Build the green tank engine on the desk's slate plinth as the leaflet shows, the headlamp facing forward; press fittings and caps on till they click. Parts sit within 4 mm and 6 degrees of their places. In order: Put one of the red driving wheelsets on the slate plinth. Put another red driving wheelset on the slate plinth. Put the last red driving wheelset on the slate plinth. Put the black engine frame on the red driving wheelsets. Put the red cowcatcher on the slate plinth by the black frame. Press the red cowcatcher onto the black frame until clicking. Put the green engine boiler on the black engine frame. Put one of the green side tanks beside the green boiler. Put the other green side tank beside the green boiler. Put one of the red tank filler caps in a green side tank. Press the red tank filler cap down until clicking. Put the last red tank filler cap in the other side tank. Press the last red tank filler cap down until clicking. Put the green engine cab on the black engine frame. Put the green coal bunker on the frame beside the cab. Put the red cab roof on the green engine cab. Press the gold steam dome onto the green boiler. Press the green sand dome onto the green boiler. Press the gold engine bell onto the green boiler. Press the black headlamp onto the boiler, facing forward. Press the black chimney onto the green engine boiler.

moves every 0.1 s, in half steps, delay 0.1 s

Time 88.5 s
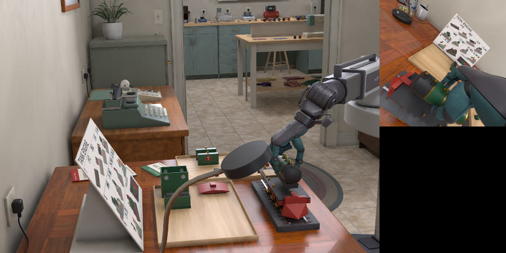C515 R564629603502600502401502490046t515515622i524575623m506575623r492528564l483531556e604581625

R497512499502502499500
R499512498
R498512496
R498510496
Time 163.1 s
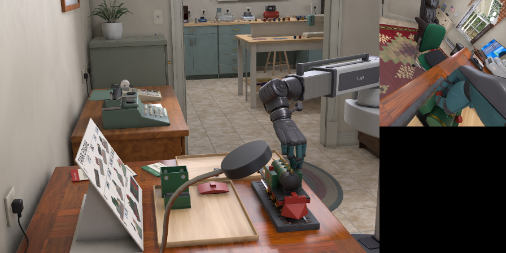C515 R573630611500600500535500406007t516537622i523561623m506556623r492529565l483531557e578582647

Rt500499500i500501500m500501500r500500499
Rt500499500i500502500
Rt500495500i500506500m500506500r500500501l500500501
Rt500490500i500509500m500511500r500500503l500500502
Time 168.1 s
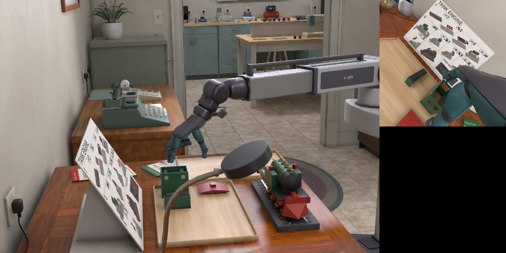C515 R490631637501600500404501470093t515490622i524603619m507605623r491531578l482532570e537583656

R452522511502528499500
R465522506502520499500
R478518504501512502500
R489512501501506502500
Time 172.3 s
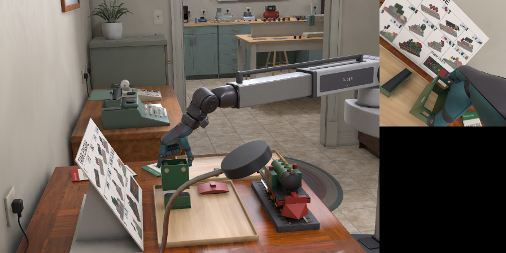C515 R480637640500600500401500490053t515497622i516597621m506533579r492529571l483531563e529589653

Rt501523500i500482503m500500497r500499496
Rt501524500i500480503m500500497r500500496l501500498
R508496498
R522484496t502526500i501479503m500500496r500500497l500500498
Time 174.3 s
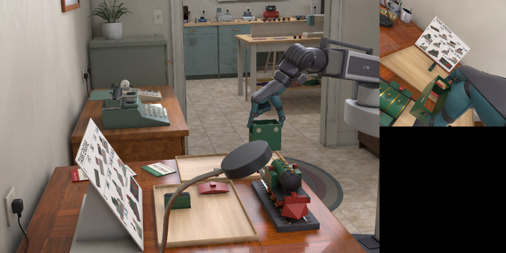C515 R555604631499600500400499490053t515496622i516595621m507532571r492528565l483531557e596561651

R532552493
R513570496
R503568496502500499500
R499554498
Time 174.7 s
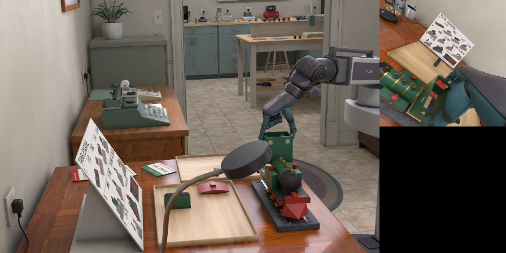C515 R561615631500600500400500490053t515496622i516595621m507532571r492528565l483531557e604569651

R499534498
R499518498
hold
hold
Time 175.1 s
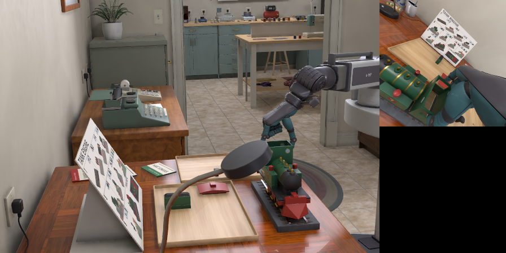C515 R561621631500600501400500490053t515496622i516595621m507532571r492528565l483531557e604575651

hold
R496504493
R495508489t500528499i500482502m500500499r500501498l501500500
R496512491
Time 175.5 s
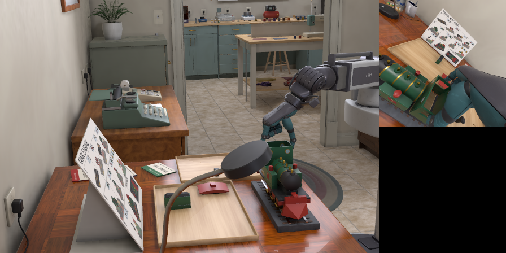C515 R561621630500600501400500490053t515496622i516595621m507532571r492528565l483531557e604575650

R498514496
R499514498
R499512498
R499512498
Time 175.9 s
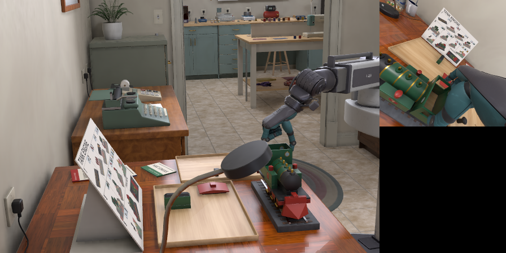C515 R561624630500600501400500490052t514497622i515596621m507532570r493529564l483531556e604577650

R499510498
R496508497
R496504497
hold
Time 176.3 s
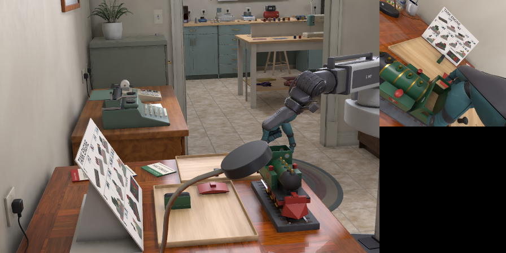C515 R561625630500600501400500490052t514497622i515596621m507532570r493529564l483531556e604578650

hold
Rt501521500i500486502
Rt500507501i500495501r500500499
Rt500499500i500499500r500499500
Ri500499500r499500500
Rt500499500i500501500r500501500
Rr500501500
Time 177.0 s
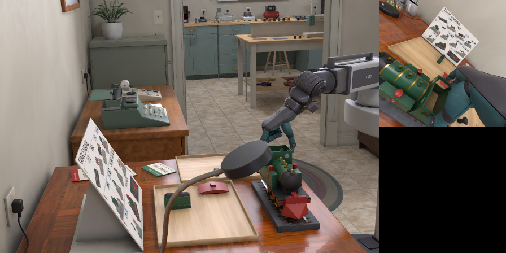C515 R561625630500600501400500490055t514495622i515597620m507532570r492529564l483531557e604578650

Rt500498500i500503499
Rt500496500i500503499r500500499
Rt500497500
Rt500499500m500501507r499500503l500499504
R499500498m500501511l499500508
R498482496t501501500m500502511r499501510l499500506
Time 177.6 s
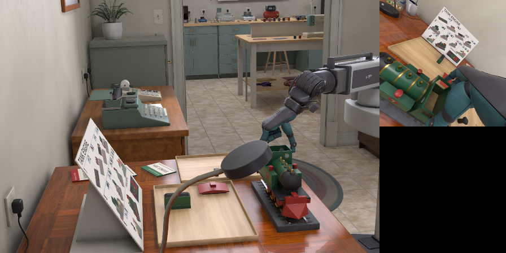C515 R561625630500600501400500490061t514491622i515601619m507533571r493529565l483530557e604578650

R494464496m500503509l500502509
R479460493m500503506r499501507
R459464489m500502504r499501504l500502506
R431480483l500501502
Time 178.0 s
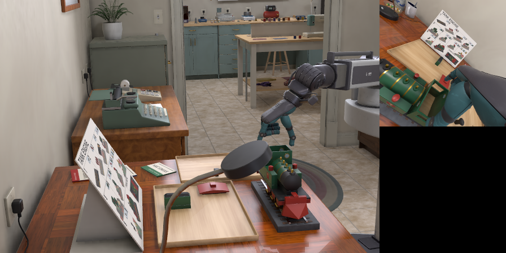C515 R559618629500600501400500490061t515492622i515601619m507536584r492530575l482531567e602573649

R408494477m500500501r500501501l500501502
R394504472m500500501
R393508473498500501500
R394522475l500500501
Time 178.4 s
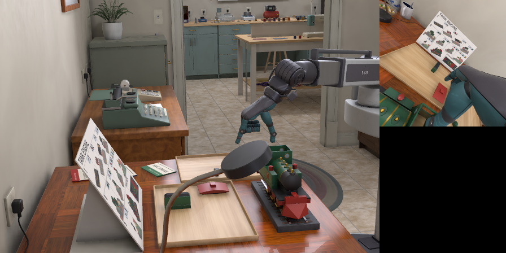C515 R544615626501600501400501490062t515492622i515601619m507536586r491531578l482532569e585570644

R398538475
R400552474
R403558475
R405560476
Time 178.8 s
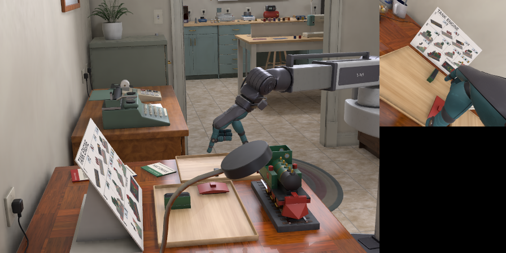C515 R522620621501600500400501490062t515492622i515601619m507536587r491532578l482532570e565575638

R404560479
R403560477
R406560478
R418556479
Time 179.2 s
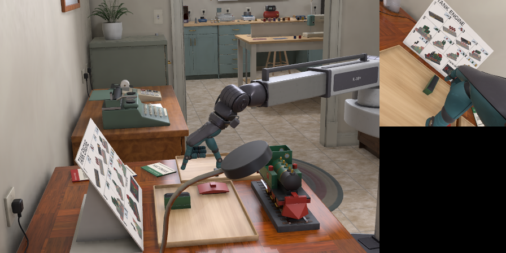C515 R502632617501600501400501490062t515492622i515601619m507536587r491532578l482532570e545585633

R430552481
R451546487
R469538491
R487526496
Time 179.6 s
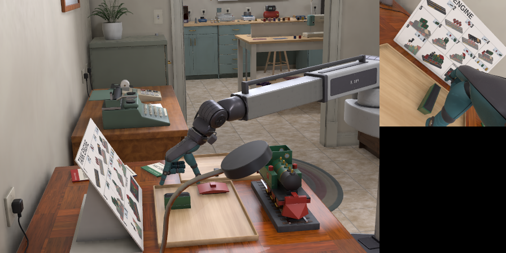C515 R484643613501600500400501490062t515492622i515601619m507536587r491532578l482532570e531594629

hold
hold
hold
R498514496
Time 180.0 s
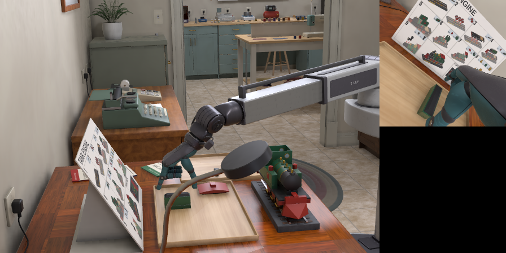C515 R483646612500600500400500490062t515492622i515601619m507536587r491532578l482532570e530596629

R499526498
R499532498
R499530498
R499528498
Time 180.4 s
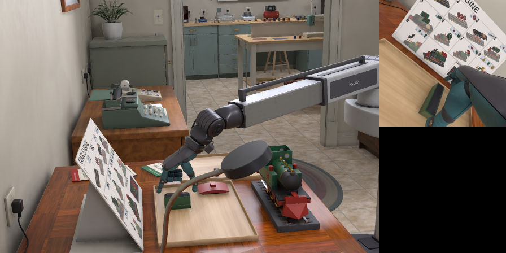C515 R483649612500600500400500490062t515492622i515601619m507536587r491532578l482532570e530600629

R499524498
R498516496
R498512496
hold
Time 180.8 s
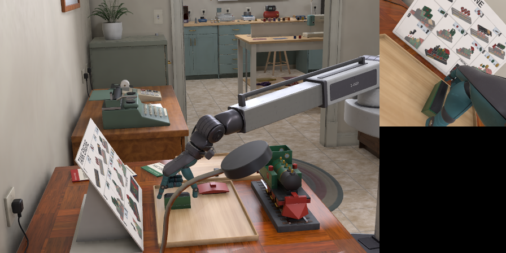C515 R483653612500600500400500490062t515492622i515601619m507536587r491532578l482532570e530603628

hold
R499504498
hold
Rt500502500i500499501
Rt500505500i500495501
Rt500508500i500492502
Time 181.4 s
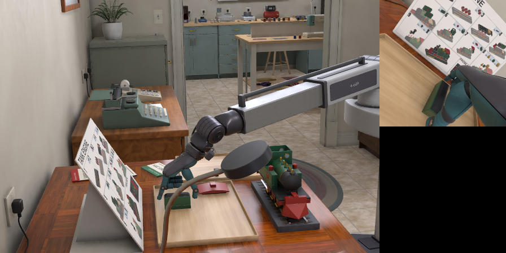C515 R483654612500600500400500490060t515493622i515601619m507536587r491532578l482532570e530604628

Rt500510500i500491502
Rt500511500
Rt500499500i500498501
Rt500507501i500497501m500500499r500499498l501500500
Rt501516500i501487502m500498496r500499496l501499496
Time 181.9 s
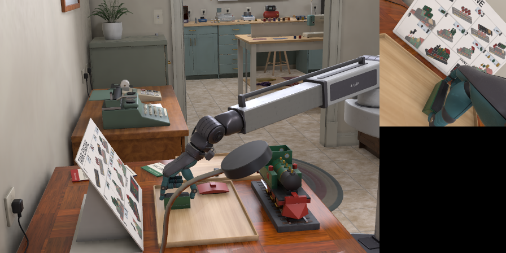C515 R483654612500600500400500490049t515501622i515594621m507536587r491532578l482532570e530604628

R499502498t501525499i501480502l502499496
R499492498t501523499m500498496r500499496l502499496
R499478498t501526497i501477501m500498496r500499496l502500496
R499470498m500498496r500499496l501499496
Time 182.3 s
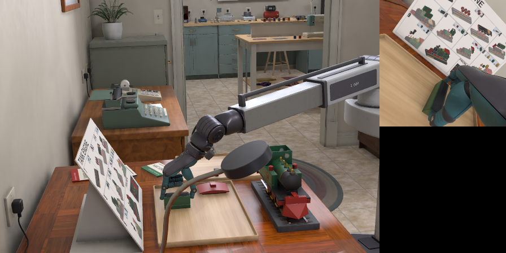C515 R483653612500600500400500490046t515503622i516593621m507534583r491531575l483531566e530603629

R499474498m500499496r500499496l501499496
R499486498m500499496r500499496l500499496
Rt502525498m500499496r500499496
Ri501478502m500499496r500499496l500500498
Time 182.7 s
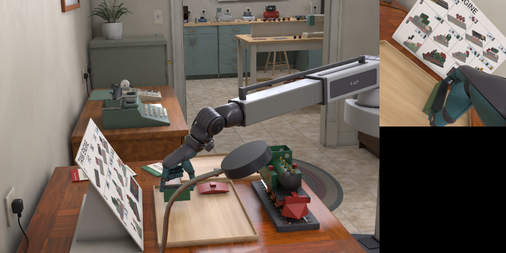C515 R483647612500600500400500490045t515503622i516593621m507533578r492529571l484530561e530598629

Rm500499496r500499496l501501498
B499499500
Rm500500497r500500496l500501499 B491497500
B479493500
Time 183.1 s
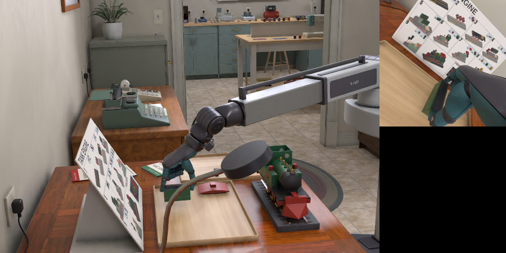C515 R483647612500600500400500490044t515502622i516592622m507531573r492528567l484531557e530597629

B472491500
Rm500501498r500501497 B475492500
R496508496 B487495500
hold
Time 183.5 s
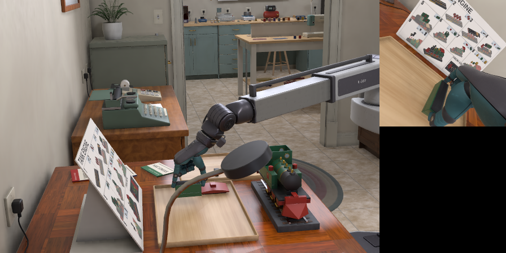C515 R493646618500600500400500490045t515502622i516592622m507532571r492528565l483531556e539597634

hold
hold
hold
hold
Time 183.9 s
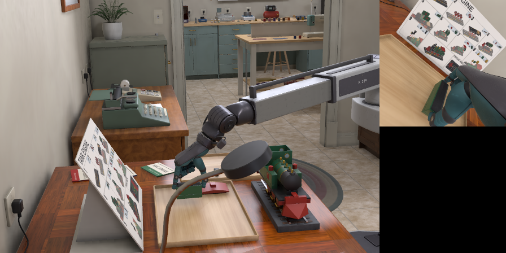C515 R492647618500600500400500490045t515502622i516592622m507532570r492529564l483531556e539598634

hold
hold
R515490504
R534474510
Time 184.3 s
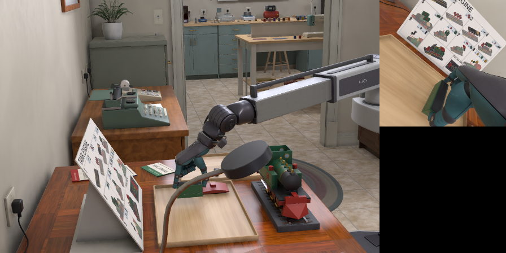C515 R493647619500600500400500490045t515502622i516592622m507532570r492529564l483531556e539598635

R554456518
R567444522502500499500
R575436525
R576434527
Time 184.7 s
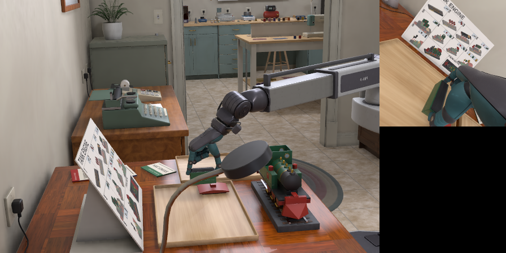C515 R505636623500600500400500490045t515502622i516592622m507532570r492529564l483531556e550589639

R576436527502500499500
R578436526
R578434526
R579436528
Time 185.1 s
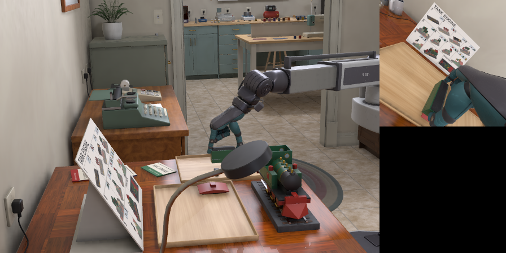C515 R522621629499600501400499490045t515502622i516592622m507532570r492529564l483531556e567576645

R581446529504500498500
R589460530
R594478531
R596496535
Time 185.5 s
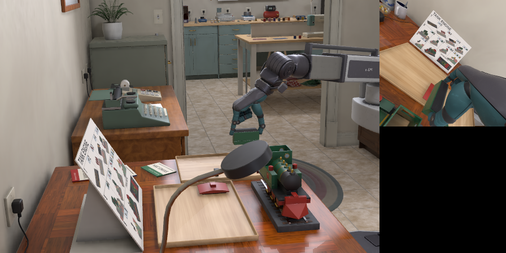C515 R538610635499600501400499490045t515502622i516592622m507532570r492529564l483531556e584566651

R587508530
R572518524504500498500
R547542514
R524566508
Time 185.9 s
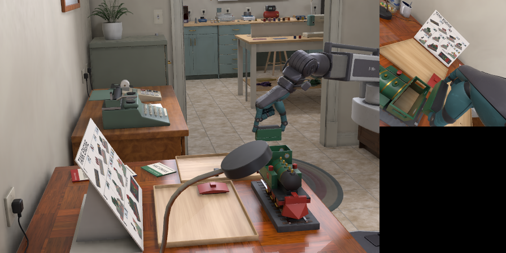C515 R558611642499600503401499490045t515502622i516592622m507532570r492529564l483531556e602566659

R507578501
R501578497
R499566498
R499548498
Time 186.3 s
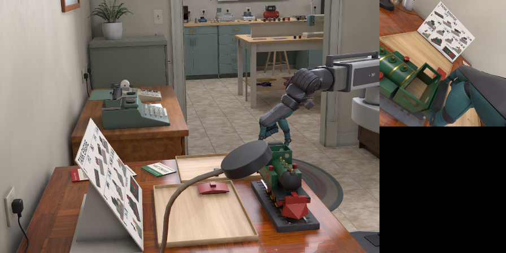C515 R560625643500600503400500490045t515502622i516592622m507532570r492529564l483531556e605578660

R499526498
hold
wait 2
R497506495t502527497i500480501
R496510493498500501500
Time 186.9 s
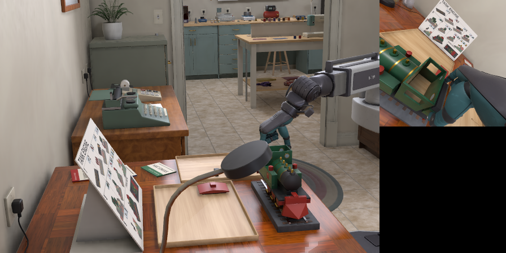C515 R560631643500600503401500490045t515502622i516592622m507532570r492529564l483531556e605583660

R496510493
R496510497
R499510498t502524498i501478502
R499510498
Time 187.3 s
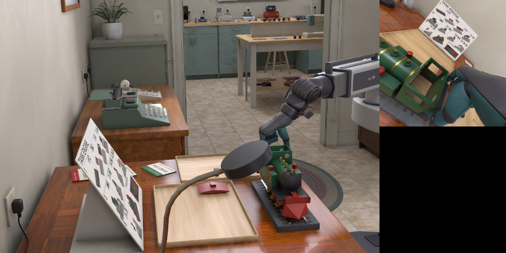C515 R560632642499600502401500490044t516504622i515594621m507532570r492529564l483531556e605584660

R499510498t501523498i501476502
R496510497
Rt500524498i501478502
R499506498
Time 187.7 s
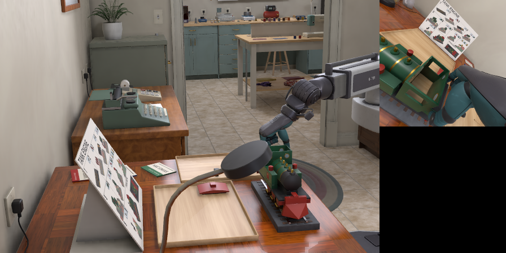C515 R560633642499600502401500490045t516503622i515594621m507532570r492529564l483531556e605585660

hold
hold
R498506496
R498510496
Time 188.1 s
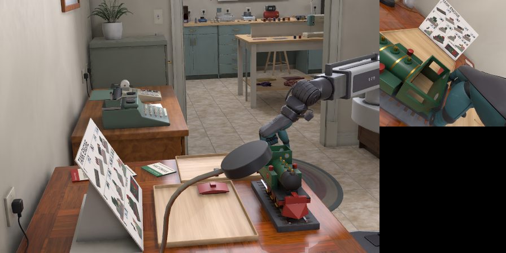C515 R560634642499600502401500490045t516503622i515593621m507532570r492529564l483531556e605586660

R499510498
R499510498
hold
Rt500526498
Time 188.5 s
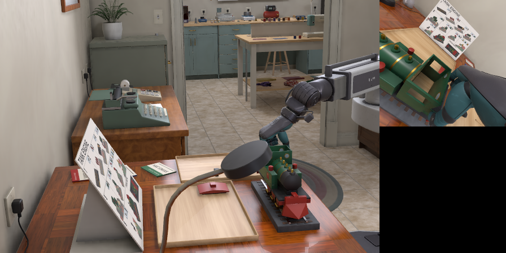C515 R560635642499600502401499490045t515502622i515593621m507532570r492529564l483531556e605587660

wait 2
Rt500513500i501490502r500500499
Rt501500500i501500500r500500501l500500501
Rt500499500i500501500r499500500l499500500
R499506498r500500499l500500499
Rt500499500i499500500r500500499l501500500
Ri500501500l501500500
Rt500495500i500504499m500500501r500500501l500500501
Ri501505499m500501508r500501507l500500506
Rt500497500i501503499m500502509r500501506l500500510
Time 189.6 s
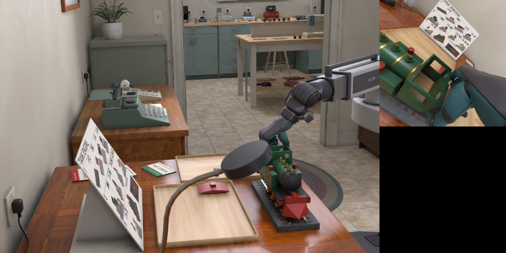C515 R560636642499600502401500490052t515497622i515597620m507532570r492529565l482531556e605587660

Ri501500500m500502509l500499508
Rm500503508r499500505l500501505
Rm500502507r499500505l500502504
Rm500501506l500502504
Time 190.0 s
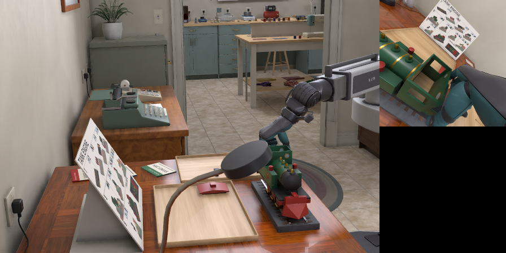C515 R560636642499600502401500490056t515496622i516598620m507535581r492530572l482530565e605587660

Rr500501503
R499492498r500501502
R499472498m500501501l500500502
R499448498r500501501
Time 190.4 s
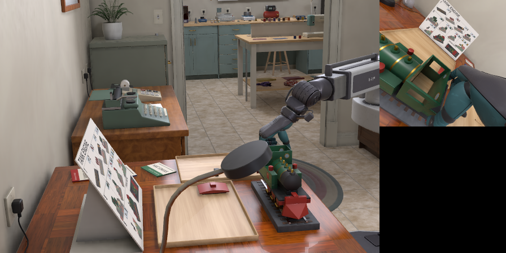C515 R560634642499600502400500490056t515496622i516598620m507536586r491531577l482532569e605586660

R498426496
R498426496l500500501
R498442496
R499464498
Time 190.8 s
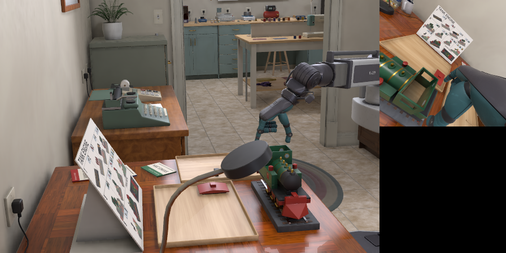C515 R560619642499600502401500490057t515496622i516598620m507537587r491531578l482532570e605574660

R499486498
hold
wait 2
Ri501501500m499501504
Rt500498500i504503500m498513520
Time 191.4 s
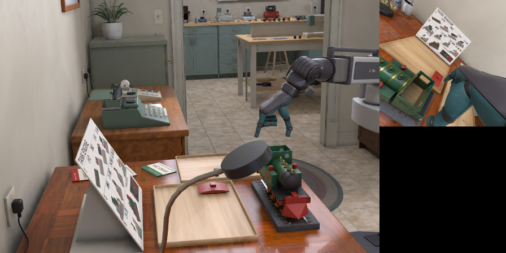C515 R560615642499600502401500490057t515496622i516598620m507537587r491531578l482532570e605570660

Rt500496500i506504499m498532532
Rt500495500i506504499m500552530
Ri504503499m501550517
Rm502538504
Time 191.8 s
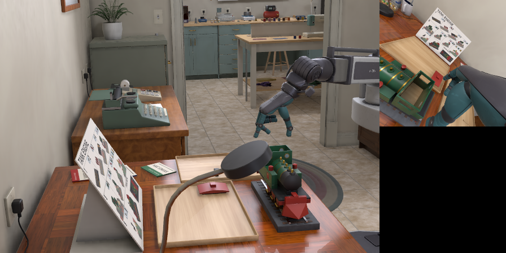C515 R560615642499600502401500490077t515492622i521602620m504566619r491531578l482532570e605570660

Rm501520499
hold
R495504498t500501500i501499501m500498500
R475504499t500505500i500495501m500493500
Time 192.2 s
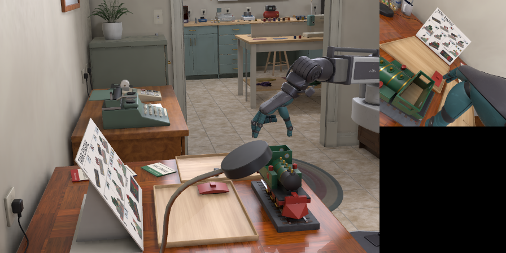C515 R560615642499600502401500490093t515490622i523604619m506604623r491531578l482532570e605570660

R450504498t500508500i500492502m500489500
R421504499t500510500i500491503m500489500
R403506499t500511500i500493502m500489500
R402518500497500499500t500511500i500492502m500489500
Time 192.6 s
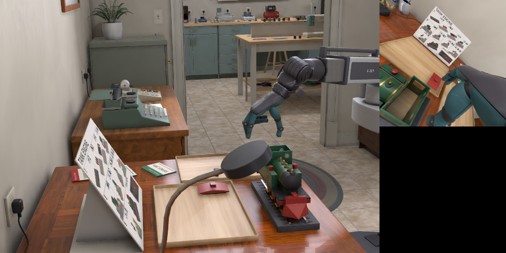C515 R550615642500600502401500490082t515498622i524596621m506594623r491531578l482532570e596570659

R408536499t500511500i500491501m500489500
R421562499t500509500i500490501m500489500
R430584499t500507500i500489500m500495500
R435594499t500506500i500489500m500495500
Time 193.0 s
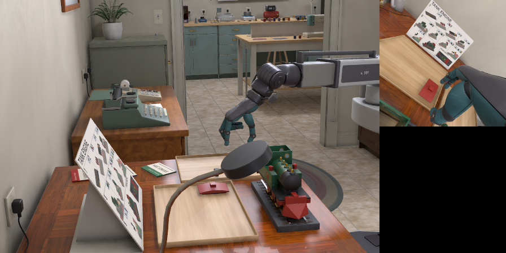C515 R533620643501600501401501490060t515510622i524587623m506582623r491531578l482532570e577575658

R435596499498500501500t500506500m500496500
R442588500t500506500i500498500
R451578500t500497500i500498500m500499500
R462560499t500502499i500495499m500496499r500500498l501500500
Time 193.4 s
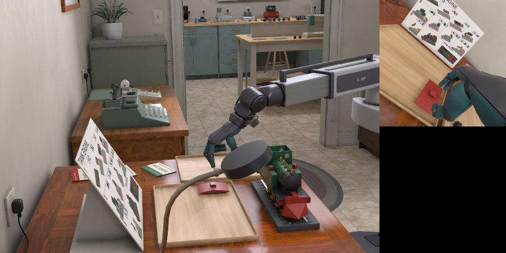C515 R518641643501600501401501490041t515518622i524575623m506574623r491531578l482532570e565591658

R472544498t500498500i500499500m501500500r500500499l501500501
R486524498t500503500
Rt500504499i500499500m500499500
R499504498t500513497i500494499m499494498r500499497l501500498
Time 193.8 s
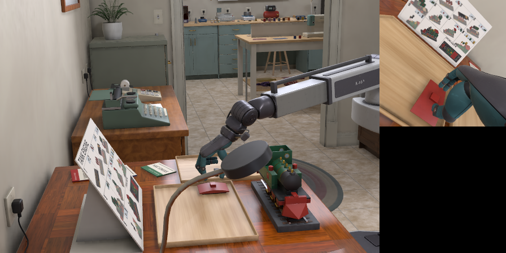C515 R512650643501600501401501490040t515518622i524573623m506573623r491532578l482532570e559599658

Rt500502500i500501500m500501500r500499500l500501500
Ri500503500
Rm500504501r500500501
R501510497
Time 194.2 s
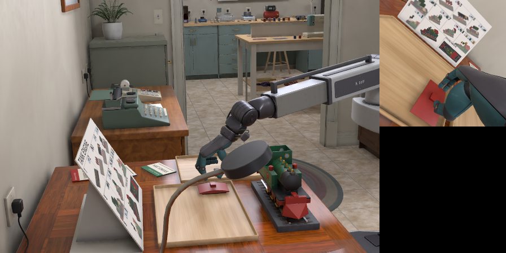C515 R512650643500600500401500490034t515524621i524573623m506573622r492531578l482532570e559599658

R500518496500502500500
R500526496
R499530498
R499528498
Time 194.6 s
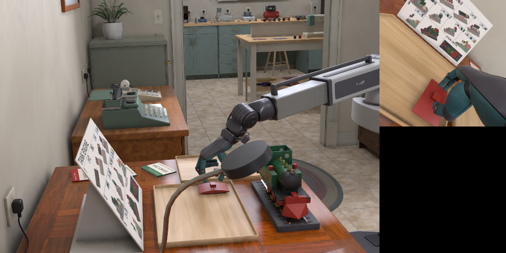C515 R512653643500600500400500491037t515522622i524574623m506574623r492531578l482533570e559602658

R499522498
R499514498
hold
hold
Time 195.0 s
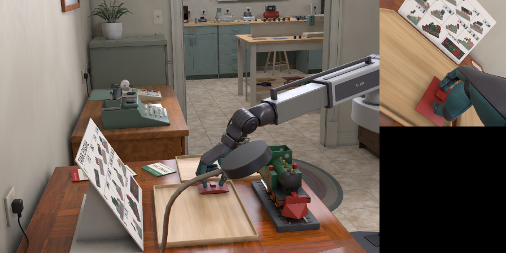C515 R512656643500600500400500491037t515522622i524574623m506574623r492531578l482533570e559605658

Rt500504500i500498500m500497500
Rt499506500i500496500m500496500
Rm500496500
Rt500506500i500497500m500495500
Rt500505500i500497500m500496500
